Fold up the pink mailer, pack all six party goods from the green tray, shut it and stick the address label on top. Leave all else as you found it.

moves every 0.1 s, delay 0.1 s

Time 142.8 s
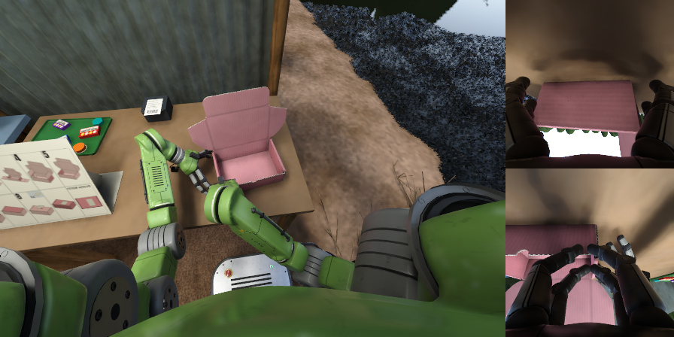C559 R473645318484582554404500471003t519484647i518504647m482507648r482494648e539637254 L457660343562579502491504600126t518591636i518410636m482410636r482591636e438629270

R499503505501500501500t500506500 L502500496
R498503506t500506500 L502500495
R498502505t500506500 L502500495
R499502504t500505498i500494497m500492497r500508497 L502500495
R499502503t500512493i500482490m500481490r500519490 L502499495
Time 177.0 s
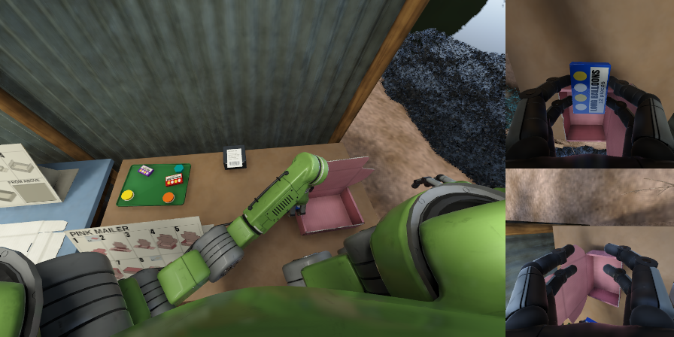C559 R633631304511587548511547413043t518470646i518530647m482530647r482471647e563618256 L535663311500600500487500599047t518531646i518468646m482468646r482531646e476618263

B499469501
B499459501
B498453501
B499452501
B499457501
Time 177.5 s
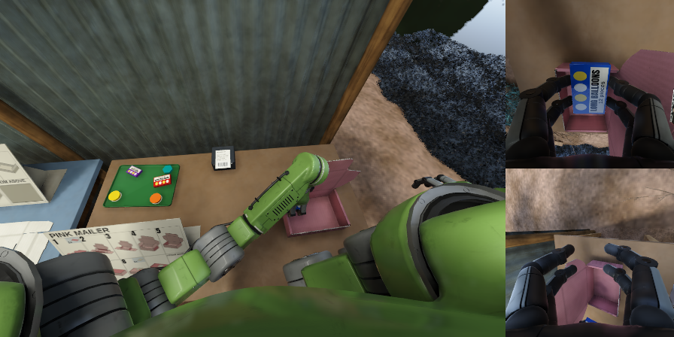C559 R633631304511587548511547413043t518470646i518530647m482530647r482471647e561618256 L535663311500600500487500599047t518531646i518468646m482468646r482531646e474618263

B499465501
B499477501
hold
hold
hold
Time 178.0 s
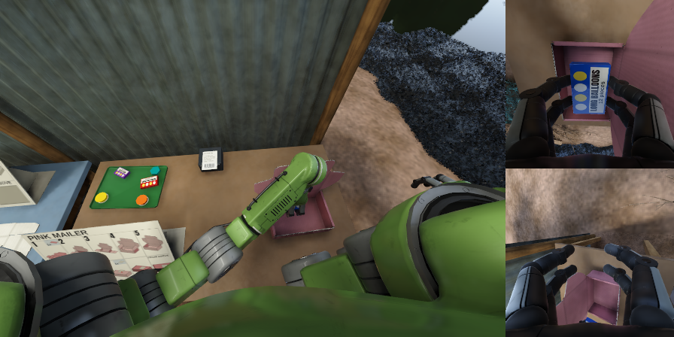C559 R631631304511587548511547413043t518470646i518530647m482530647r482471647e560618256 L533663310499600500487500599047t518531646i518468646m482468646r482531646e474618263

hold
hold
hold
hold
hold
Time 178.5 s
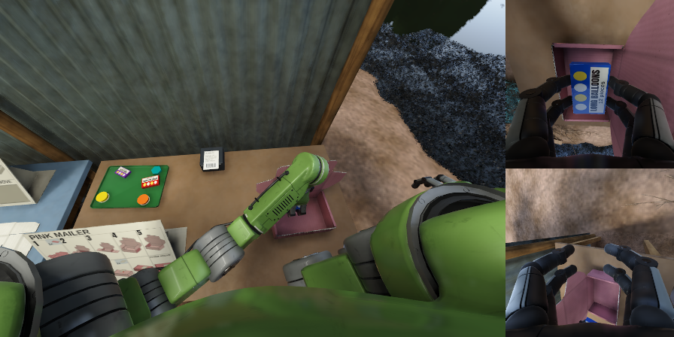C559 R633631304511587548511547413043t518470646i518530647m482530647r482471647e563618256 L535663311499600500487500599047t518531646i518468646m482468646r482531646e476618263

hold
hold
hold
R500502499 L500502499
R501508499e501508500 L501508499e501508500
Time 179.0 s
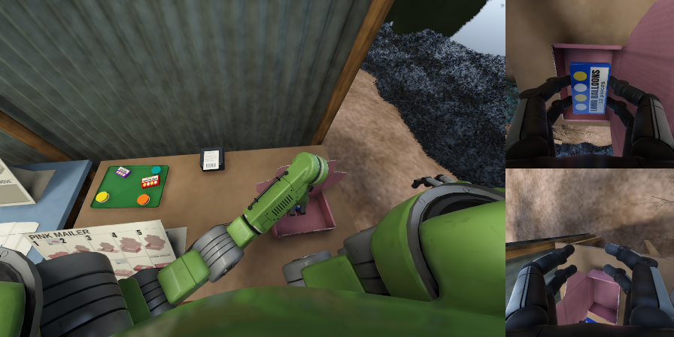C559 R633631304511587548511547413043t518470646i518530647m482530647r482471647e563618256 L535663311500600500487500599047t518531646i518468646m482468646r482531646e477618263

R500516499e500516500 L500516499e501516500
R499523499e499523500 L499523499e500522500
R498525499e499525500 L499525499e500524500
R498525499e500525500 L498525499e500524500
R499522499e501523500 L499522499e501523500
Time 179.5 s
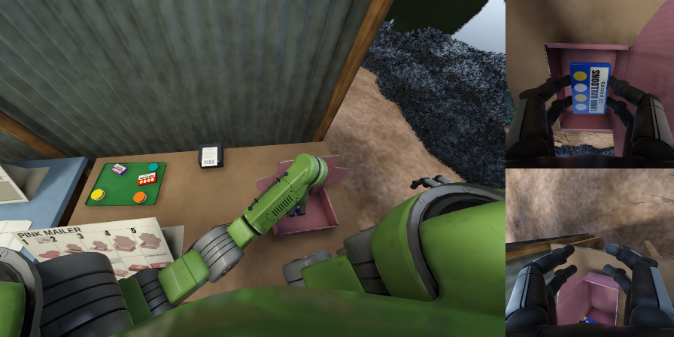C559 R633633304511587548511547413043t518470646i518530647m482530647r482471647e562617256 L535665311500600500487500599047t518531646i518468646m482468646r482531646e476618263

R500521499e501522500 L499521499e501522501
R500517499e502520500 L500516499e501520501
R499509499e502513501 L499509499e501513501
hold
Lt500474490m500535487r500465487
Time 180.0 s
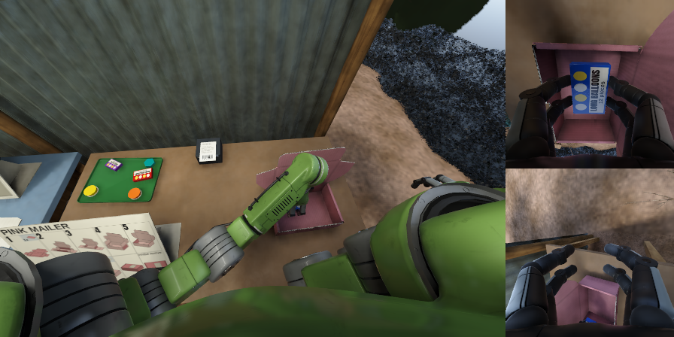C559 R633631304511587548511547413043t518470646i518530647m482530647r482471647e563618256 L534664311500600500487500599047t518531646i518468646m482468646r482531646e476618263

hold
R499500498
L500500499
L501509499
L502523498
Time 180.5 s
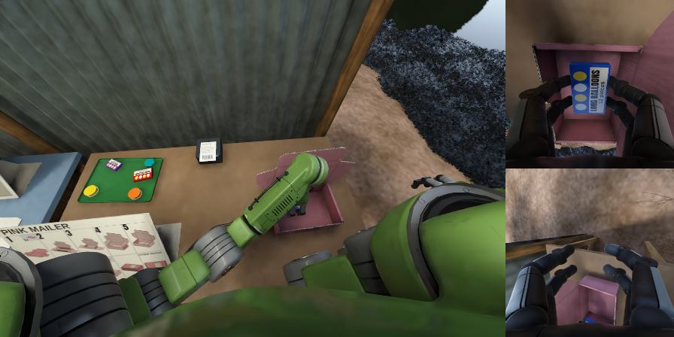C559 R633632304511587548511547413043t518470646i518530647m482530647r482471647e563618256 L535664311500600500487500599047t518531646i518468646m482468646r482531646e476619263

L502533498
L501535498
L499534499
L499533499
L499528499
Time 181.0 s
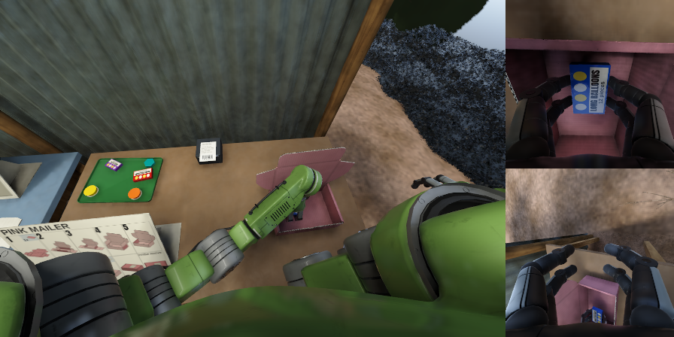C559 R633632304511587548511547413043t518470646i518530647m482530647r482471647e563618256 L535681310499600500487500599047t518531646i518468646m482468646r482531646e476625262

L499521499
L499511499
L499504499
hold
L499500499
hold
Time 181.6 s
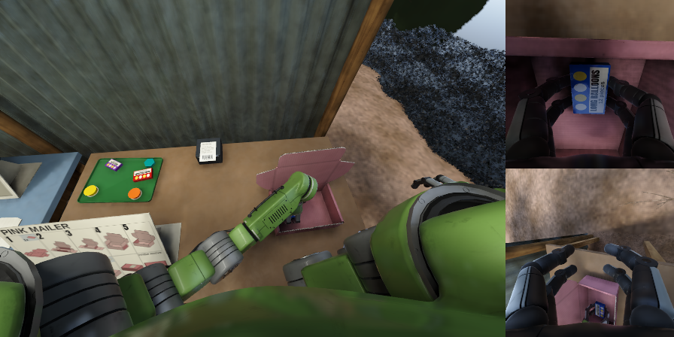C559 R633632304511587548511547413043t518470646i518530647m482530647r482471647e563619256 L535689310500600500487500599047t518531646i518468646m482468646r482531646e475628262

hold
Lt500483495i500525493m500524493r500477493
Lt500496499i500506499m500506499r500494499
Lt500501500i500499500m500499500r500501500
Lt500501500i500499500m500499500r500501500
Lt500501500i500499500m500499500r500501500
Lt500501500i500498500m500498500r500501500
Lt500506500i500494500m500494500r500506500
Lt500507500i500494500m500493500r500507500
Lt500505500i500496500m500493500r500505500
Lt500501501m500494501
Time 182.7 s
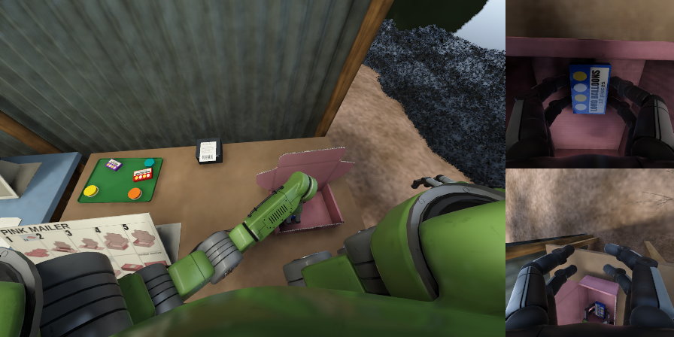C559 R633632304511587548511547413043t518470646i518530647m482530647r482471647e563618256 L535689310500600500487500599062t518539646i518461646m482462646r482539646e475628262

L499494499
L499477499
L500461499m500501500
L500453499m500502500
L496454498m500503500
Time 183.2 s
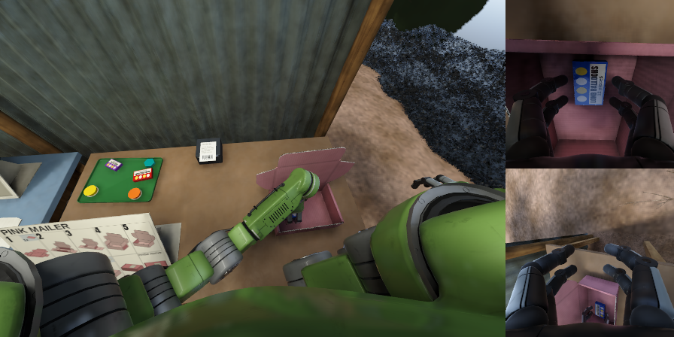C559 R633632304511587548511547413043t518470646i518530647m482530647r482471647e563618256 L535680310500600500487500599064t519540647i518460646m482457647r482540646e475626262

L484459497
L470469495
L455484493499499500500
L446495492
L442501492499499501500
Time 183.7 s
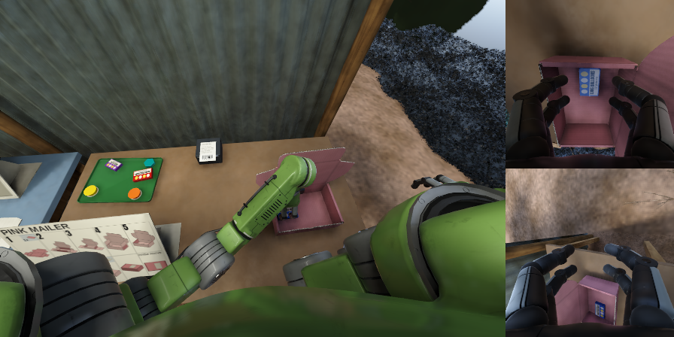C559 R633632304511587548511547413043t518470646i518530647m482530647r482471647e563618256 L524663309501600501487499599064t519540647i518460646m482459647r482540646e468621259

L442501493500498501500
L442502497
L442502503
L443502510499499502500
L444501516
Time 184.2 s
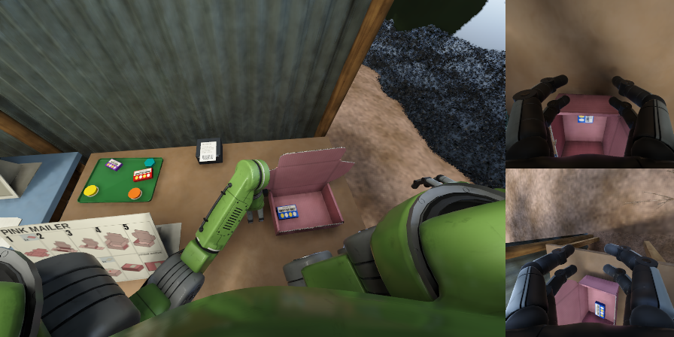C559 R633632304511587549511548413043t518470646i518530647m482530647r482471647e563618256 L495664308501600501485500599064t519540647i518460646m482459647r482540646e452623247

L444501520500499501500
L445501521
L445501521500499501500
L445501521
L444501521501499501500
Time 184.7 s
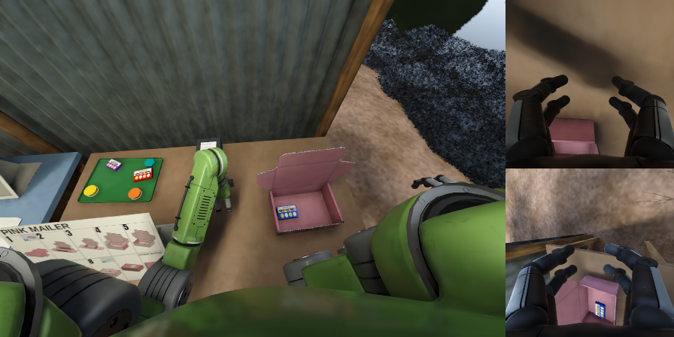C559 R633632304511587549511547413043t518470646i518530647m482530647r482471647e563619256 L467664318501600500483501599064t519540647i518460646m482459647r482540646e448621246

L445501521501499501500
L445501521
L445501521501499501500
L444500521501498501500
L444500521
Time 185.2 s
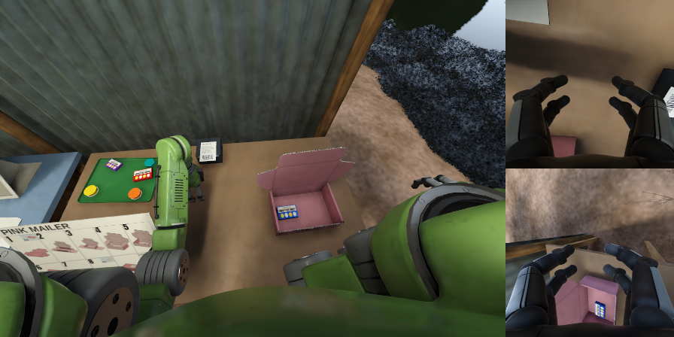C559 R633632304511587549511547413043t518470646i518530647m482530647r482471647e563618256 L440665329501600500482500598064t519540647i518460646m482459647r482540646e445620254

L445500521
L445501521500499501500
Re500501500 L445500521e479488528
L444500521501499501500e476488528
L445500521e474489527
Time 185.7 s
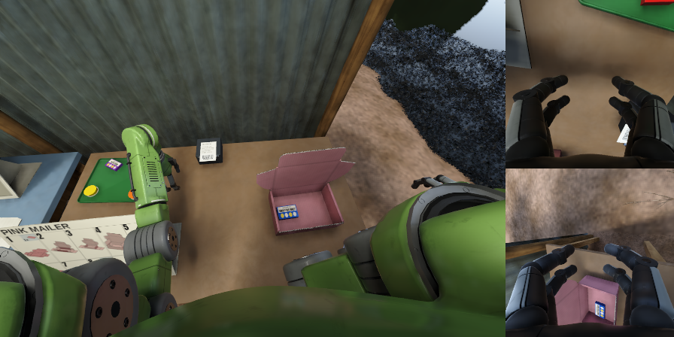C559 R633632304511587548511547413043t518470646i518530647m482530647r482471647e564619256 L412666340501600499479501598064t518540647i518460646m482460647r482540646e436616269

L445500520501499501500e472488528
L445499521
L445500521501499501500
L445500521502499501500
L448504519
